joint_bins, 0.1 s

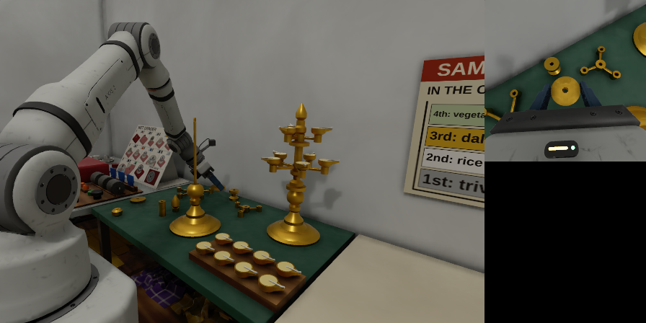R joints -30 47 93 -64 39 112, 692 217 80, 55 -33 -77, -52 -86 1, 57. Torso joints 449. Camera -26 -439 369, 78 59 -20, 61 -79 3

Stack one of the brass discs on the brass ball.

127 117 135 133 130 122 106 128
